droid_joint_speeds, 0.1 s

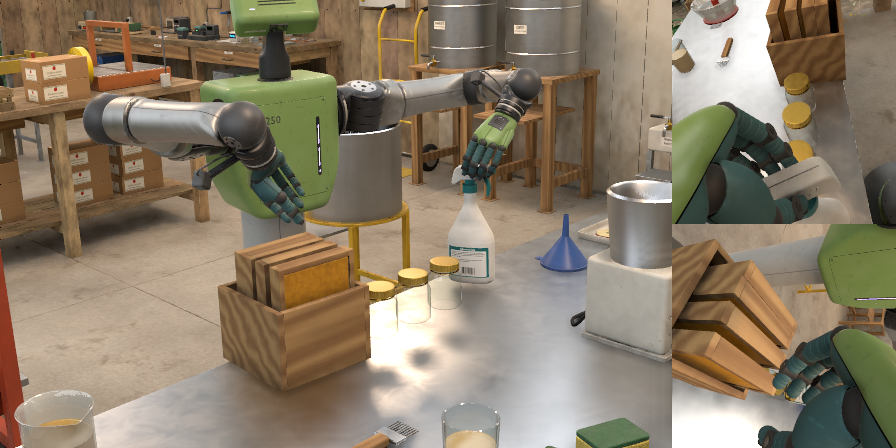R joints 113 46 -110 69 -32 104 24, 543 -254 1177, 21 54 -81, -97 19 -13, 33, tips 15 23 124, 21 71 126, 4 71 126, -12 72 122, -28 74 109. L joints 72 91 -62 117 132 -77 -29, 343 317 1126, -31 -19 -93, -50 87 -2, 18, tips 16 -28 124, 22 -62 125, 4 -61 125, -12 -60 122, -27 -58 109. Camera 1857 -992 1626, -81 51 -30, 54 84 -4

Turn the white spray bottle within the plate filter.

[0.00, 0.00, 0.00, -0.01, 0.00, 0.00, 0.00, 0.65, 0.000, 0.000, 0.000, 0.000, 0.000, 0.000, 0.000, 0.000, 0.000, 0.000, 0.000, 0.000, 0.000, 0.000, 0.000, -0.04, -0.01, -0.03, -0.02, -0.02, 0.04, -0.04, 0.97, 0.000, 0.000, 0.000, 0.000, 0.000, 0.000, 0.000, 0.000, 0.000, 0.000, 0.000, 0.000, 0.000, 0.000, 0.000]
